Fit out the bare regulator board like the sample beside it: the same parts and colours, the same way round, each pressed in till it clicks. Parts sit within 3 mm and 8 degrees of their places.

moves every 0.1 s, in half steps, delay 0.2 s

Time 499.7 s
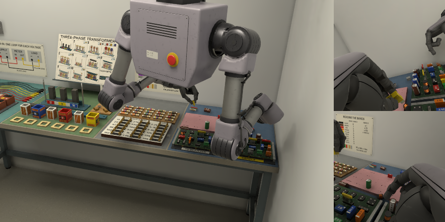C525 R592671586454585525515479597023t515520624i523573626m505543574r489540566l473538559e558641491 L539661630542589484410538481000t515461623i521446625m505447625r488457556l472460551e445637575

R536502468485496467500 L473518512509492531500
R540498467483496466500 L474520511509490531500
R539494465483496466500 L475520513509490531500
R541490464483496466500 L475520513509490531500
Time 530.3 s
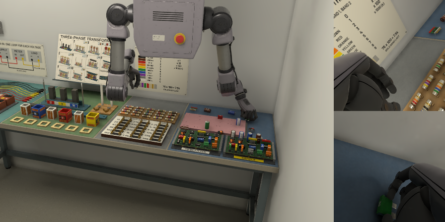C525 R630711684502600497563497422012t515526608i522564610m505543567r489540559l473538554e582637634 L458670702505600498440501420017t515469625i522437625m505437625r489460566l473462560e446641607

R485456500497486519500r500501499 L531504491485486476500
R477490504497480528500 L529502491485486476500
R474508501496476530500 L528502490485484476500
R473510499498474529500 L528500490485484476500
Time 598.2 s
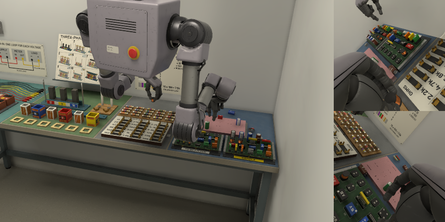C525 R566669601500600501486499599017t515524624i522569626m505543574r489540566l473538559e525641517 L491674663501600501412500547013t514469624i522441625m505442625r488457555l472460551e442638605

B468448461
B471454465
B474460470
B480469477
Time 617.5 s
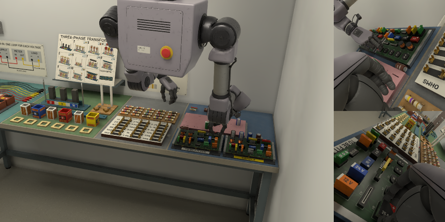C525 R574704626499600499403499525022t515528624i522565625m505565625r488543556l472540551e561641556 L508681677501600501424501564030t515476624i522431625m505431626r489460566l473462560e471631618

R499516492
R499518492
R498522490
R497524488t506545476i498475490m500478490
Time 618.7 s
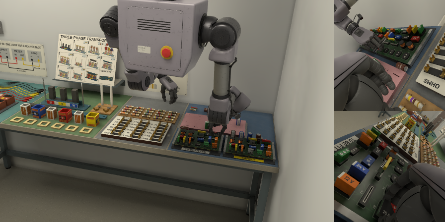C525 R574705626499600501403499525021t514528624i522565625m505565624r488543556l472540551e561641555 L508681677501600501424500564030t515476624i522431625m505431626r489460566l473462560e471631618

R499514494
R499508498
R500502500t505535485i498481493m500483493
R500502500t501513497i499493498m500494498
Rt500500499i500501500m500500499
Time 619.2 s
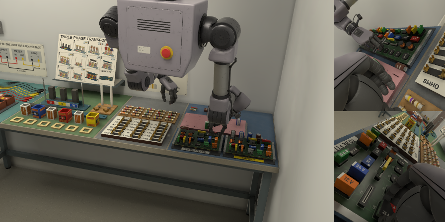C525 R574704626499600500403499525021t514528624i522565625m505565625r488543556l472540551e561641555 L508681677501600501424500565030t515476624i522431625m505431626r489460566l473462560e471631618

R500502500t500499500m500500499
Rm500501500
Ri500501500
Rt500499500i500503500m500503500
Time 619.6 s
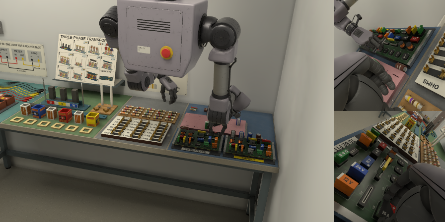C525 R574704626499600499403499525025t515526624i522566626m505566625r488543556l472540551e561641556 L508681677501600501424500565030t515476624i522431625m505431626r489460566l473462560e471631618

Rt500494500i501507500m500507500r500499503l500499502
Rt500493500m500508500r500499505l501498505
Rt500496500m500504500r500499505l501497506
Ri500501499r500499505l500498505
R500492500t500501500m500498500r500499505l500500504
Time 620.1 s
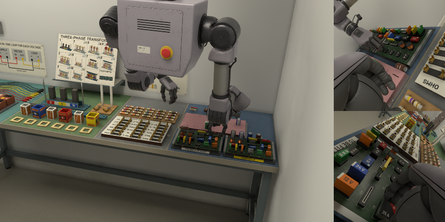C525 R574705626499600499403499525039t515520624i523573626m505574625r488542560l473539554e561641556 L508681677501600501424501564030t515476624i522431625m505431626r489460566l473462560e471631618

R500484500i500499500r500498504
R500470500
R500458500l500500501
R500444500
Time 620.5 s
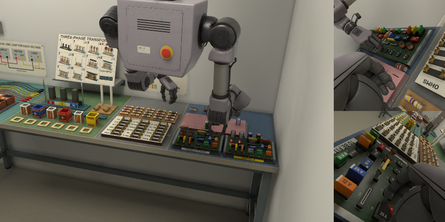C525 R574703626499600499403500525038t515520624i523573625m505573625r489541565l473538559e561641555 L508681677501600501424501564030t515476624i522431625m505431626r489460566l473462560e471631618

R501430502
R501426502
R502430499
R502458499
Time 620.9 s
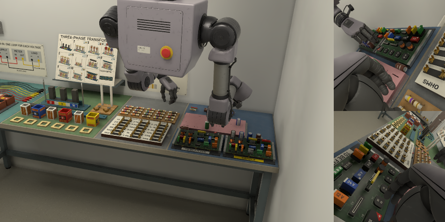C525 R574689626499600499403500525037t515520624i523573625m505573625r489540566l473538560e561641554 L508681677501600501424501564030t515476624i522431625m505431626r489460566l473462560e471631618

hold
hold
hold
hold
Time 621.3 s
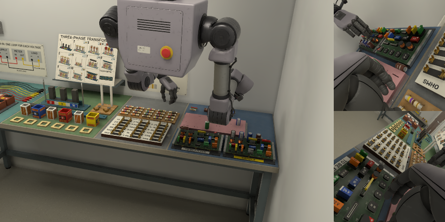C525 R574681626499600499403500525037t515520624i523573625m505573625r489540566l473538560e561641554 L508681677501600501424501564030t515476624i522431625m505431626r489460566l473462560e471631618

Lt500503501i501495502m500504497
Lt500514502i502483503m500517486
Lt500527501i503472501m500524469
Lt500531498i503472498m500520460
Lt500523496i502482496m500507469
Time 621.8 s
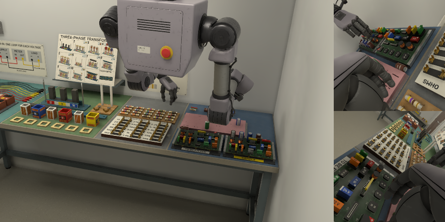C525 R574681626499600499403499525037t515520624i523573625m505573625r489540566l473538560e561641555 L508681677501600501424500564039t515484626i523419628m505443616r489460566l473462560e471631618

Lm500501481
Lm500500491
hold
hold
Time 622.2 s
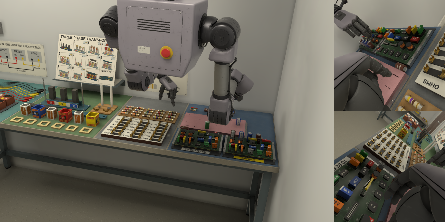C525 R574681626499600499403499525037t515520624i523573625m505573625r489540566l473538560e561641554 L508681677501600501424501564069t515511623i525399626m505456579r489460566l473462560e471631618

B500501497
B499507489
B499515476
R496500500 B500524462
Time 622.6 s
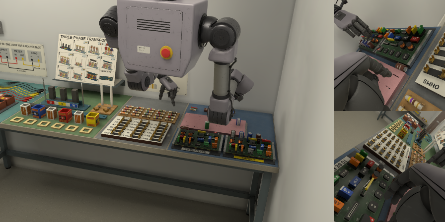C525 R575681626499600499403500525037t515520624i523573625m505573625r489540566l473538560e561641554 L509681677501600501424501565070t515513623i525400626m505457574r489460566l473462560e471631618

B501532450
B501538440
B502543432
B502545428
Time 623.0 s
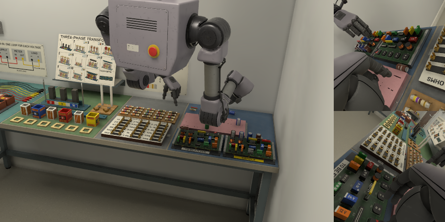C525 R573681620499600499407499537037t515520624i523573625m505573625r489540566l473538560e553641551 L514681679501600500433500574070t515513623i525400626m505457574r489460566l473462560e470631624

B502547424
B502547425
B502545428
B502541435
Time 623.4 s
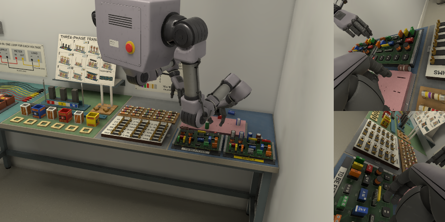C525 R568681611499600500417499556037t515520624i523573625m505573625r489540566l473538560e534641548 L523681681501600500450500587070t515513623i525400626m505457574r489460566l473462560e469631637

B501535444
B501529453
B500521466
B500513478
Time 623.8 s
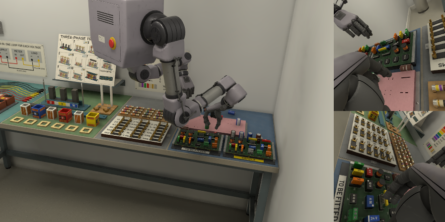C525 R563681605499600500428499570037t515520624i523573625m505573625r489540566l473538560e516641549 L531681682501600500466500594070t515513623i525400626m505457574r489460566l473462560e470631650

hold
hold
hold
hold
